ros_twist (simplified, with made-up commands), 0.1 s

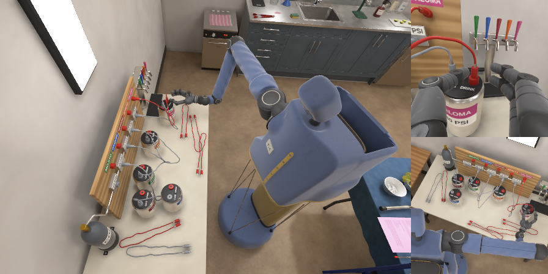R 480 -872 247, 88 -46 -9, -47 -88 1, 43, tips 0 -34 177, 15 32 178, -15 32 178. Base. Camera 657 349 1460, -21 -53 -82, -95 29 6

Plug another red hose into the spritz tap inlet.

twist: {linear: {x: -0.141, y: 0.083, z: 0.064}, angular: {x: 0.00, y: 0.00, z: 0.00}}
gripper: {position: 0.029}
thumb: {thumb_x: 0.000, thumb_y: -0.005, thumb_z: -0.009}
index: {index_x: 0.000, index_y: 0.022, index_z: -0.009}
middle: {middle_x: 0.000, middle_y: 0.019, middle_z: -0.009}
cmd_vel: {linear: {x: 0.000, y: 0.000}, angular: {z: 0.00}}
